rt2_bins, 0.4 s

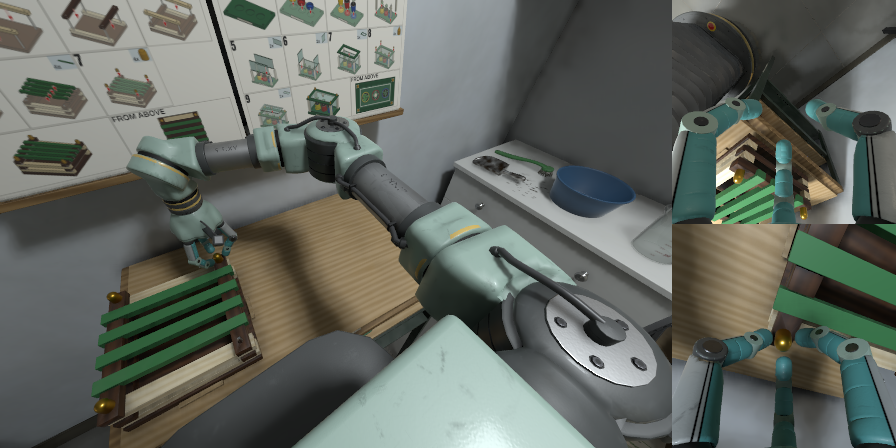R 535 -6 262, 0 0 -100, 27 96 0, 27, tips 0 -21 146, 19 11 147, -19 10 146. L 300 403 297, 0 0 -100, 29 96 0, 49, tips 0 33 147, 28 -17 146, -28 -16 147. Base. Head -34 46. Camera 92 -43 716, 57 -40 -72, -57 -82 0

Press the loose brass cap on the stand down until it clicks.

0 129 126 134 128 128 128 221 128 131 128 125 127 128 131 126 128 128 128 128 128 128 128 167 128 128 128 128 128 128 128 128 128 128 128 128 128 128
